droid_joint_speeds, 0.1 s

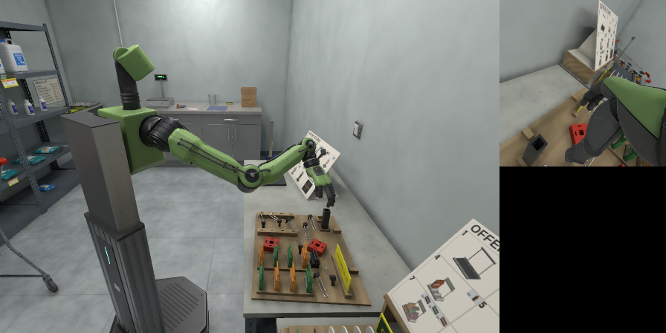R joints 33 54 69 -112 94, 414 -667 1040, 3 -14 -99, -60 -79 9, 76, tips 15 1 124, 24 92 125, 6 92 125, -10 41 66. Torso joints 757. Base. Camera -471 -927 1579, 74 53 -42, 58 -81 1

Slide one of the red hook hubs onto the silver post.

[0.00, -0.04, -0.31, 0.03, 0.64, 0.21, 0.000, 0.000, 0.000, 0.000, 0.000, 0.000, 0.000, 0.000, 0.000, 0.000, 0.000, 0.000, 0.000, 0.000, 0.000, 0.00]
